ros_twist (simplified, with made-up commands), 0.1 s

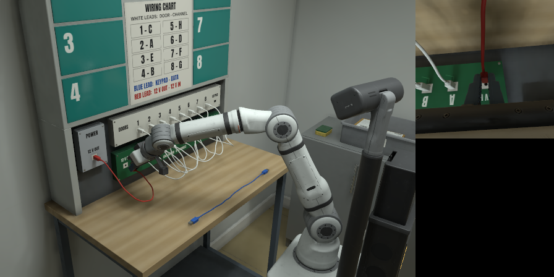R 667 297 118, 68 -5 -73, 7 100 0, 11. Base. Camera -236 1134 774, 52 -75 -41, -81 -58 2

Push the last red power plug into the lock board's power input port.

twist: {linear: {x: 0.042, y: 0.000, z: 0.003}, angular: {x: 0.00, y: 0.00, z: 0.00}}
gripper: {position: 0.000}
cmd_vel: {linear: {x: 0.000, y: 0.000}, angular: {z: 0.00}}
